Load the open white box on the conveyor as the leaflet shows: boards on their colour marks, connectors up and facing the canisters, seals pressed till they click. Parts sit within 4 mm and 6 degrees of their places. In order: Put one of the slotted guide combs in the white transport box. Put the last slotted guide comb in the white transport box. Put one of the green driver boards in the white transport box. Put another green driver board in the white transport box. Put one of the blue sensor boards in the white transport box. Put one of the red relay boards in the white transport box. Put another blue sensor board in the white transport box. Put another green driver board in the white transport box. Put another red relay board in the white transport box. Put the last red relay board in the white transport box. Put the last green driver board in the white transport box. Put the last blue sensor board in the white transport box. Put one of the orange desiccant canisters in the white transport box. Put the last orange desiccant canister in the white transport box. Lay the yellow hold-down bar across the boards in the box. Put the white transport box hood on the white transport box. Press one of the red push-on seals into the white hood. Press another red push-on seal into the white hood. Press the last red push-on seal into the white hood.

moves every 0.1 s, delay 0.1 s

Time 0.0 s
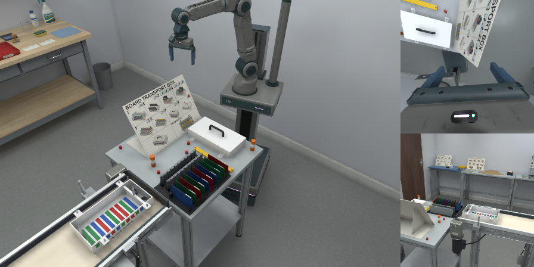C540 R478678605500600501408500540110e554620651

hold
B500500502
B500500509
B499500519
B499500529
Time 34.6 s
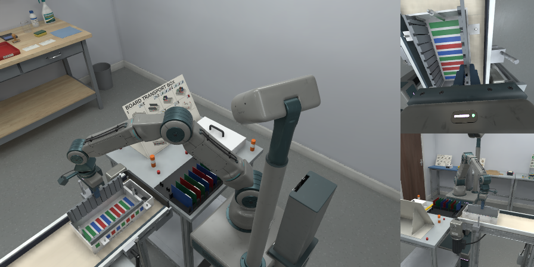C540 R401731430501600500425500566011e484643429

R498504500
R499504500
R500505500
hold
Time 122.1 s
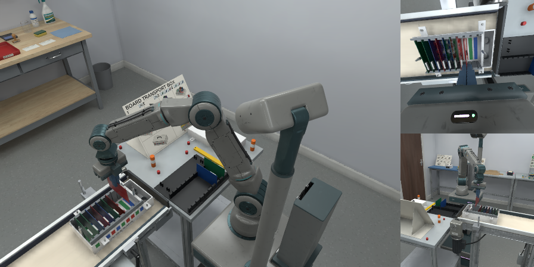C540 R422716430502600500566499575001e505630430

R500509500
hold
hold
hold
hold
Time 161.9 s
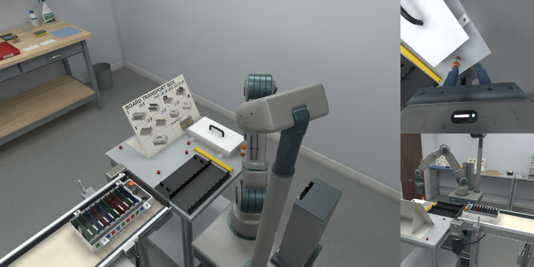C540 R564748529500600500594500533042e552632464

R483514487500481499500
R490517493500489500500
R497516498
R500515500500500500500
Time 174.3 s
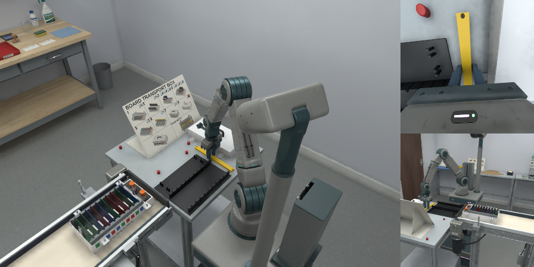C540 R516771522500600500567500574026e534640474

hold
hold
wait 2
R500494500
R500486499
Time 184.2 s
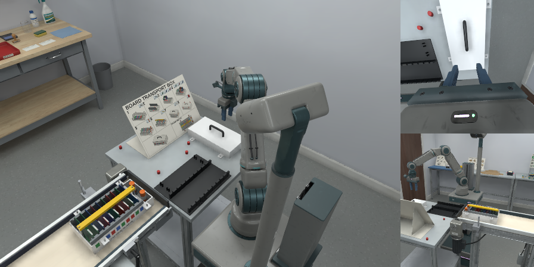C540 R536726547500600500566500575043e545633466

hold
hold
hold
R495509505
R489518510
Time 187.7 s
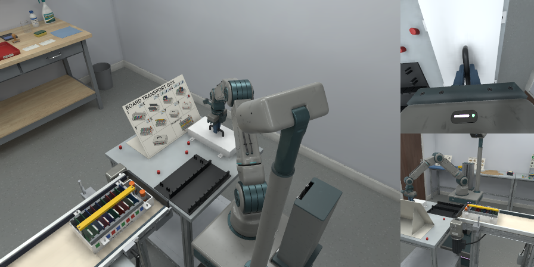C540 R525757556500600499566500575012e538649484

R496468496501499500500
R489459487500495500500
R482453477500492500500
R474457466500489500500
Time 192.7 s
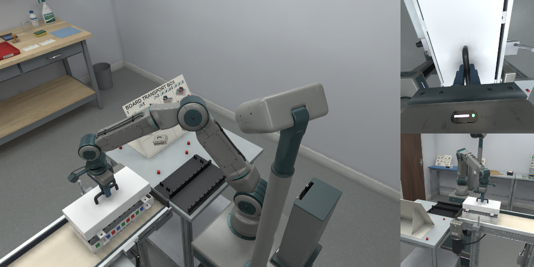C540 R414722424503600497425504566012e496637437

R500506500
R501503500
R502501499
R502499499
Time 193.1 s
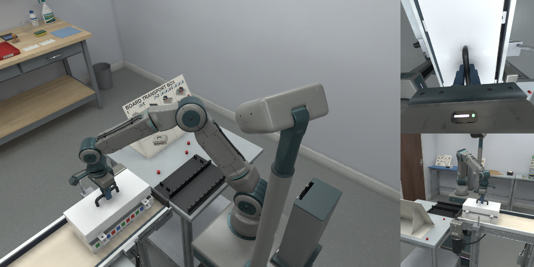C540 R414725423504600497425505566012e495638438

R502499499
hold
R501500499501500501500
R501500499501500502500
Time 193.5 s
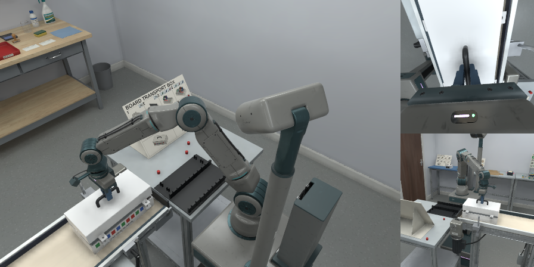C540 R415726423503600497425504566012e495637437

R502500499501500502500
R501500500501500502500
R501500500
hold
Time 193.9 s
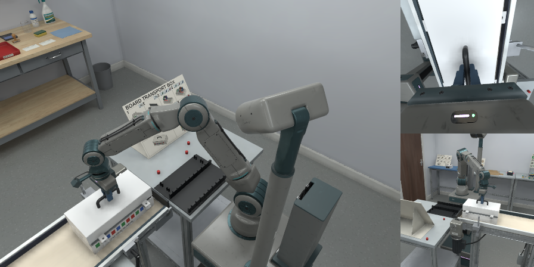C540 R415726423500600499425501566012e497637437

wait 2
R500500501
R500502501
R500503501
R500504501
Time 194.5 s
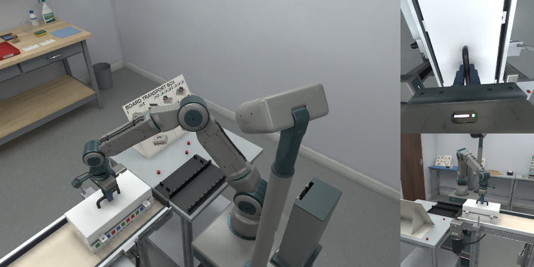C540 R415727423500600499425501566012e496637437

R501505501501500500500
R501505500
hold
R500500500500500500522
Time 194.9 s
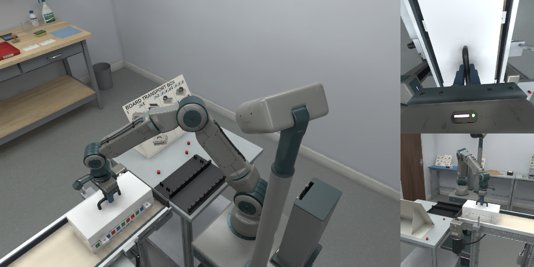C540 R415730423501600500425501566012e496637437

hold
hold
hold
hold
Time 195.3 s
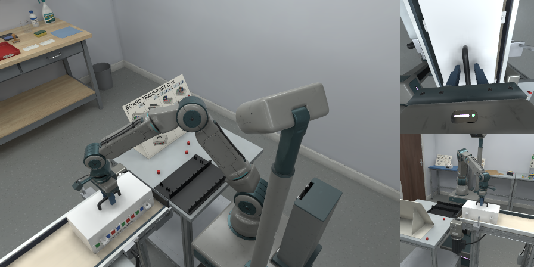C540 R415730423500600500425501566034e496637437

hold
R501491500
R501482500
R501479501
R502480503500501500500
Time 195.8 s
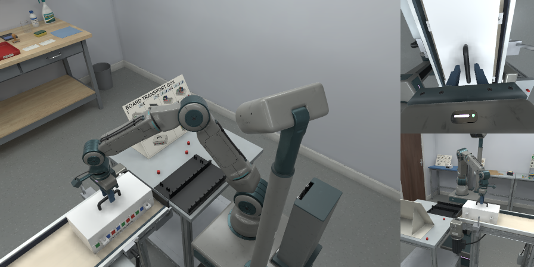C540 R415725423500600500425500566034e497636436

R508477513500506500500
R517474526500513500500
R526484540500520500500
R532498550500524500500
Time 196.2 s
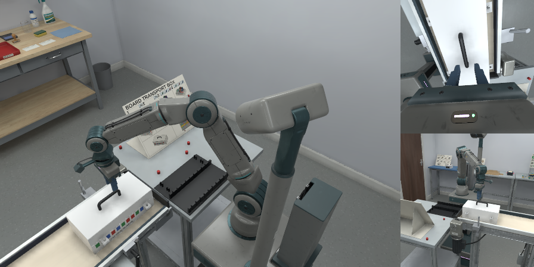C540 R421715431500600500435500576034e503632436

R533510554500526499500
R534516553500526499500
R533519552500526500500
R533519552500526500500
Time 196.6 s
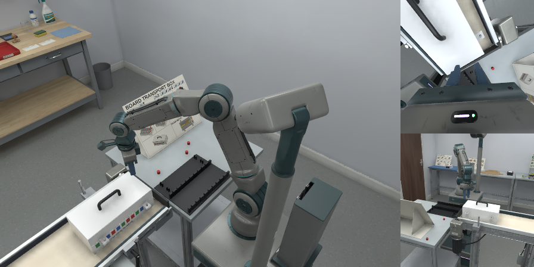C540 R437721457500600499474501596034e516627439

R533519552500525500500
R533519552500525500500
R533519552501525499500
R533519552501526499500
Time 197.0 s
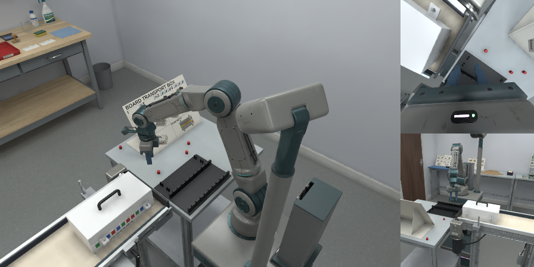C540 R452729479500600500512500599034e520627444

R533519552500526500500
R534519552500525500500
R533519552501525500500
R532520550501525500500
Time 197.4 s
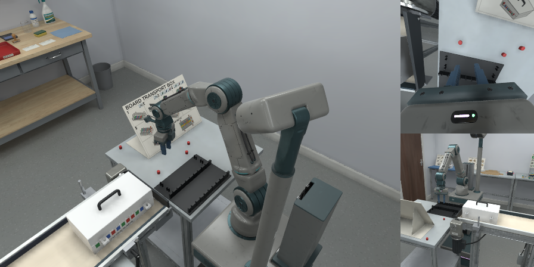C540 R467738502500600500549500587034e521630452

R530521548500523500500
R529522545500522500500e502514528
R526525541501520500500
R522528535501517500500
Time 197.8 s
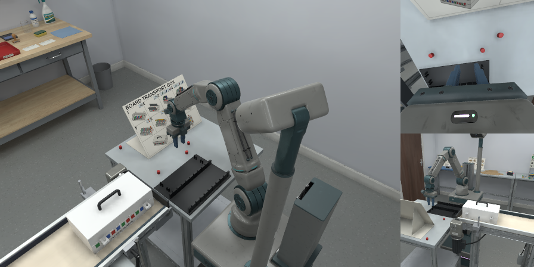C540 R478746519500600499573500568034e521634461

R516529525500512500500
R510529516500508500500
R505522508
R501515502
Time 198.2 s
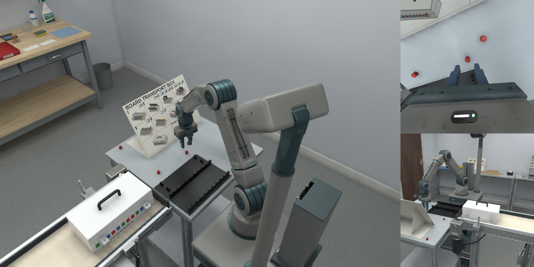C540 R485760529500600499583500555034e519643472

R500507500
R500502499
hold
hold
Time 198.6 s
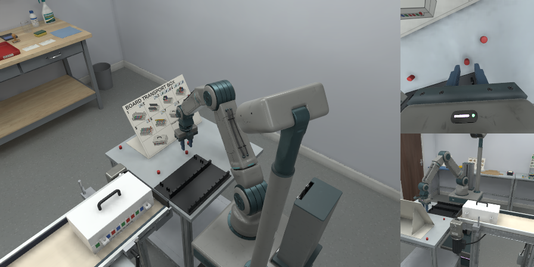C540 R485762529500600500583500555034e519644473

hold
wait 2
R500507501
R499513501
R499515500
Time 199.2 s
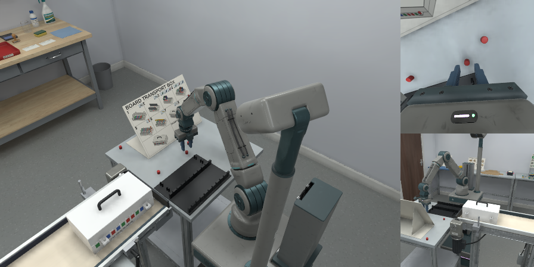C540 R485764529500600500583500555034e519644474

R500514499
R500513500
R500512500
R500507500
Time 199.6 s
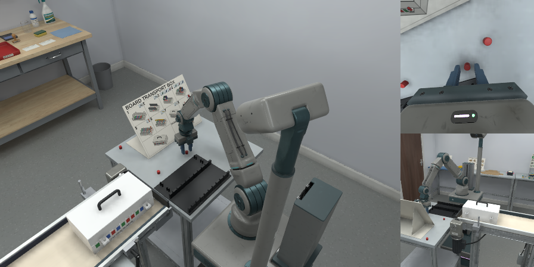C540 R485770529500600500583500555034e517647476

R500502500
hold
R500500500500501500466
hold
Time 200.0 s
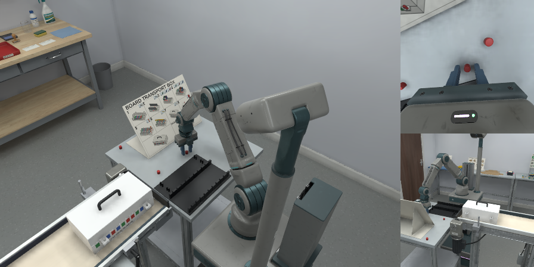C540 R485771529500600500584500555017e516648477

hold
hold
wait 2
R500493500
R500486499
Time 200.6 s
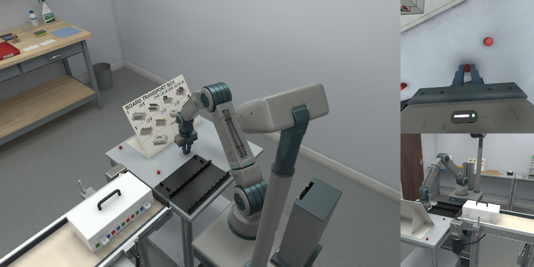C540 R485771529500600500584500555015e516648477

R498481493500499500500
R495478483500498500500
R489473469500497500500
R485471455500497500500
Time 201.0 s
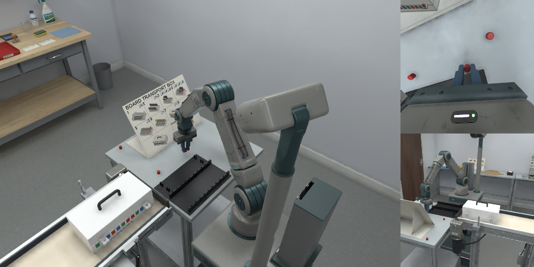C540 R483762524500600500583500556015e518643472

R482473447500496499500
R481475444499496499500
R481477443499496500500
R482478442499496500500
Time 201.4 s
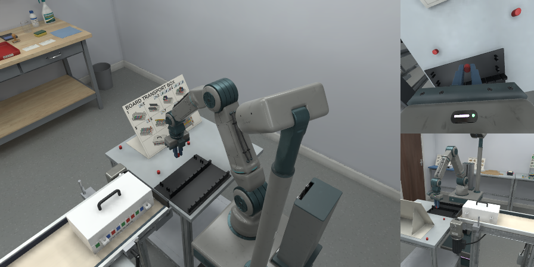C540 R475750501500600500579499561015e519632456

R481478442499496500500
R480478443499496500500
R481478443500495500500
R481478442500495500500
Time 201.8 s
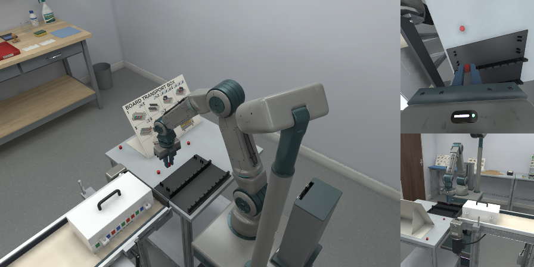C540 R466740476500600500575500566015e522625440

R481478443499496499500
R481479443499496499500
R482480445499496500500
R483482447499496500500
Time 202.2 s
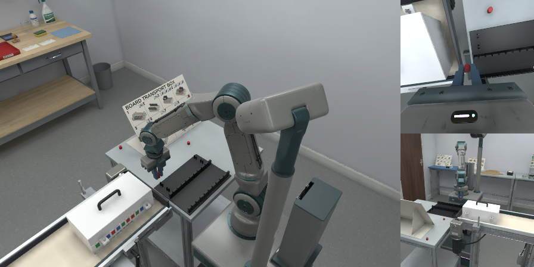C540 R458731451501600500571499571015e525622429

R483487450499496500500
R484493454500496500500
R488501466
R493509479499499500500
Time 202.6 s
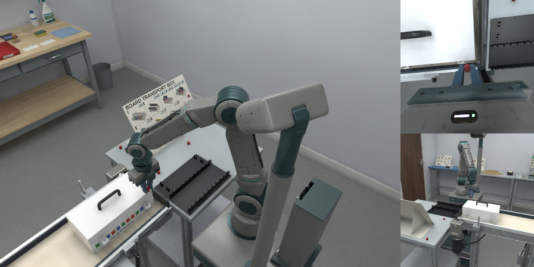C540 R450726430501600501567499575015e525621423

R497514491
R499514498
R500509500
hold
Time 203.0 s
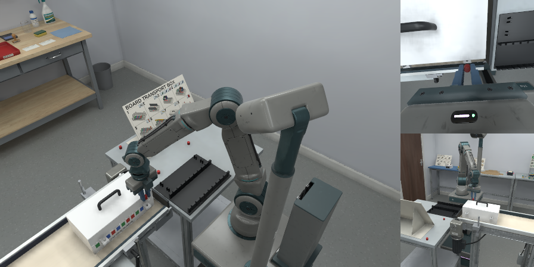C540 R449732427501600499566500575015e521622424

hold
hold
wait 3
R500506500
R501513500
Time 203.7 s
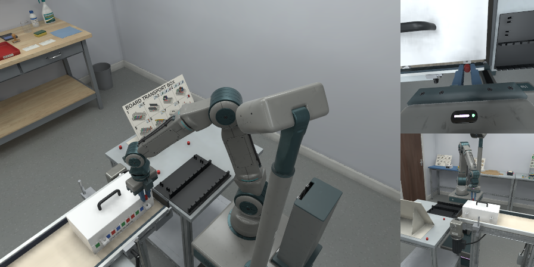C540 R449732427501600499566500575015e521622424

R501516500
R500515500
R500512500
R500510500
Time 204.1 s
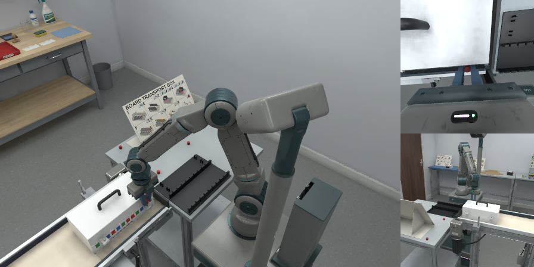C540 R449739427501600499566500575015e517624425

R500509500
R500509500
R500509500
R500508500
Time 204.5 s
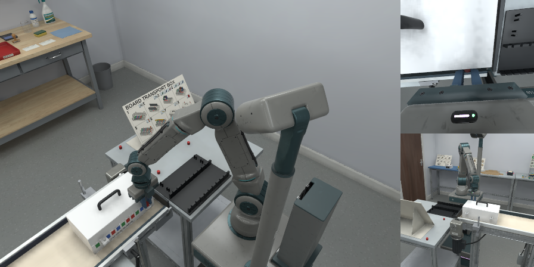C540 R449742426501600499566500575015e515625426

R500509501
hold
hold
hold
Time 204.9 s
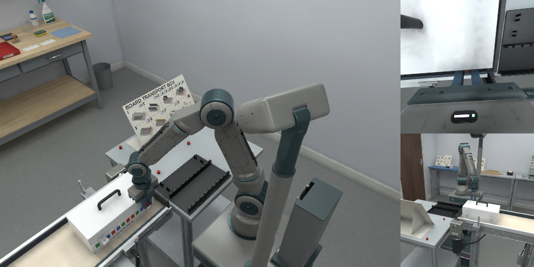C540 R449743426501600499566500575015e514625426

R501502500
R501499500500500500513
R501498500
hold
hold
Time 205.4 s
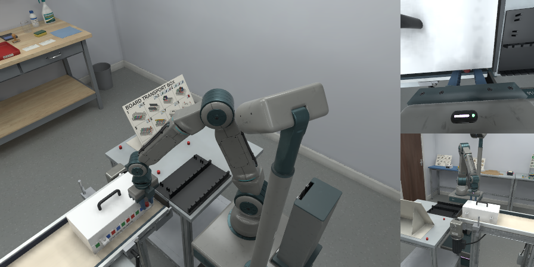C540 R449742427501600499566500575028e515625426

hold
hold
R500487500
R500472501
R499455502
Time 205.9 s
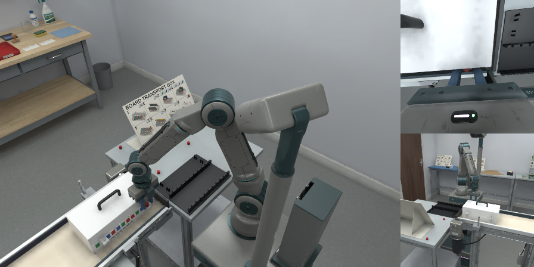C540 R449740427501600499566500575028e516624425

R496444505501501500500
R488443516502502500500
R479451529503504501500
R468473543505506502500
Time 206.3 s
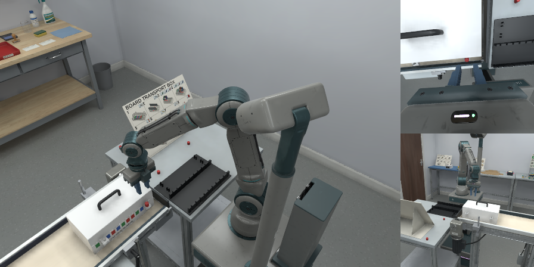C540 R447718430500600501567499574028e526621422

R461496552506508502500
R459514554506508502500
R460524555506508503503
R463528555506508503500
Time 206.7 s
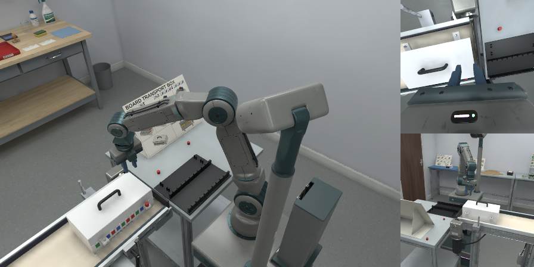C540 R429714453498599510576495565028e510627431

R465529555506508504500e464525525
R467530557507507504500e467527525
R470529559507507504500
R472529559506508505500
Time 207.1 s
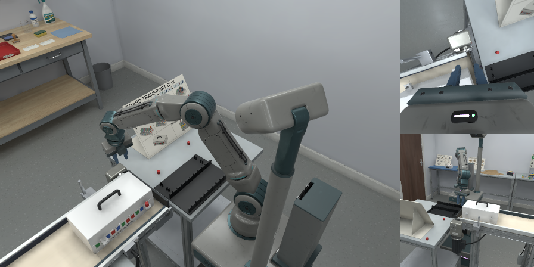C540 R417725474495598518582494557031e499636440

R474529560506508505500
R477529562506507505500
R480529563506507505503
R482529562506507505500
